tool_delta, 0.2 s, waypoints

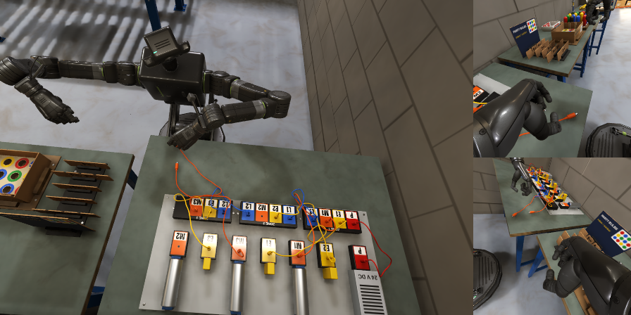R -579 757 562, 19 97 17, 66 0 -75, 12, tips 17 28 106, 17 66 108, 6 43 74, -10 40 66, -21 39 59. L -177 811 513, -30 90 33, 74 0 67, 12, tips 17 -28 107, 18 -66 108, 6 -44 74, -10 -40 66, -22 -39 60. Base. Camera 1742, 7 88 47, 100 -8 0

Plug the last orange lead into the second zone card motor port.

R500500500500500500501t500499500i500500500m500500500r500500500l500500499 L504498554500506500500t500500500i500500500m500500500r500500499l500500500
